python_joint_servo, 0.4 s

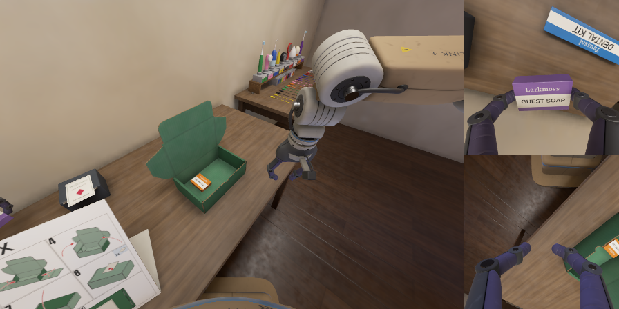R joints 114 19 -97 105 -84 14 86, 390 -151 192, 10 0 -99, 0 100 0, 31, tips 0 -24 146, 0 23 147. L joints 111 82 -115 60 -79 -3 50, 287 721 93, 6 18 -98, -95 31 0, 73, tips 0 47 146, 0 -42 146. Torso joints 465. Base. Head 0 44. Camera 106 3 558, 72 0 -70, 0 -100 0
right.servo_j([1.985, 0.327, -1.697, 1.837, -1.465, 0.244, 1.503])
right.gripper.move(0.031)
right.move_thumb(0.000, -0.024, 0.146)
right.move_index(0.000, 0.023, 0.147)
left.servo_j([1.931, 1.432, -2.005, 1.052, -1.374, -0.054, 0.870])
left.gripper.move(0.073)
left.move_thumb(0.000, 0.047, 0.146)
left.move_index(0.000, -0.042, 0.146)
torso.move(0.465)
base.move(0.000, 0.000, 0.000)
head.move(0.002, 0.768)

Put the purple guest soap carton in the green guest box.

right.servo_j([1.984, 0.330, -1.697, 1.838, -1.464, 0.243, 1.501])
right.move_index(0.000, 0.024, 0.147)
left.servo_j([1.964, 1.385, -1.952, 1.178, -1.471, -0.092, 0.998])
left.gripper.move(0.058)
left.move_thumb(0.000, 0.037, 0.146)
left.move_index(0.000, -0.028, 0.145)
